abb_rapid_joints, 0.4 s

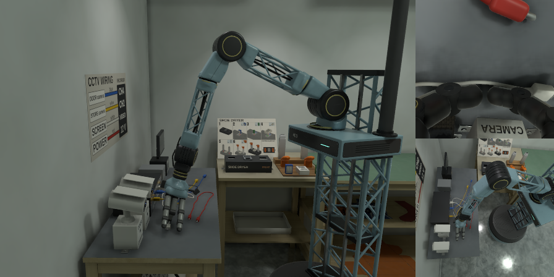R joints 10 58 3 105 -72 -5 -21, 767 -57 7, 33 7 -94, 7 99 10, 4, tips 0 -15 158, 30 123 158, 0 13 160, -30 125 157. Torso joints 608. Camera 1002 1164 611, -31 -93 -21, -95 32 1
MoveAbsJ [9.7,58.0,3.1,105.1,-71.5,-4.5,-21.3], vmax, fine, tool0;
g_MoveTo 4.3;
Set_thumb [0.0,-14.7,157.5];
Set_index [30.3,123.3,158.4];
Set_middle [0.0,12.9,159.9];
Set_ring [-30.3,124.8,156.8];
Set_torso [607.8];

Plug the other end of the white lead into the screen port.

MoveAbsJ [0.8,56.2,-7.5,112.2,-58.7,-13.5,-29.0], vmax, fine, tool0;
g_MoveTo 5.2;
Set_thumb [0.0,-15.4,157.9];
Set_index [30.3,124.9,157.6];
Set_middle [0.0,12.4,160.4];
Set_ring [-30.3,124.3,156.8];
